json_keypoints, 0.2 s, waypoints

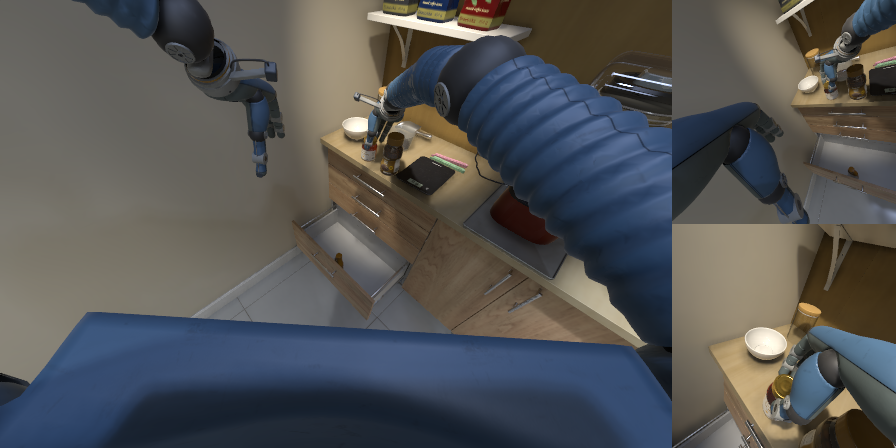R 1025 -90 809, 13 22 -97, 96 -27 7, 51, tips 27 35 199, 37 113 200, 7 111 201, -22 111 194. L 644 222 992, 0 0 -100, -100 0 0, 154, tips 27 17 196, 37 -167 198, 7 -168 200, -22 -169 194. Camera 100 7 1339, 63 4 -77, 6 -100 0
{"right": {"points": [1008.6, -115.9, 925.0, 990.5, -80.6, 806.4, 1058.5, -99.4, 811.5], "thumb": [26.5, 35.5, 198.9], "index": [36.9, 112.6, 200.4], "middle": [6.8, 111.4, 200.6], "ring": [-21.8, 111.0, 193.8]}, "left": {"points": [644.3, 222.2, 1112.0, 557.3, 222.2, 992.1, 730.9, 222.1, 991.8], "thumb": [26.6, 17.3, 196.4], "index": [37.1, -167.1, 198.5], "middle": [7.1, -167.7, 199.6], "ring": [-22.0, -168.6, 193.7]}}

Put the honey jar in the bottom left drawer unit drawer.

{"right": {"points": [1008.5, -115.5, 924.0, 998.0, -82.3, 805.9, 1050.5, -96.8, 809.8], "thumb": [27.5, 52.5, 194.9], "index": [36.9, 102.6, 198.4], "middle": [6.8, 108.4, 198.6], "ring": [-21.9, 108.0, 193.8]}, "left": {"points": [644.4, 222.2, 1111.8, 557.4, 222.2, 991.8, 731.0, 222.2, 991.7]}}
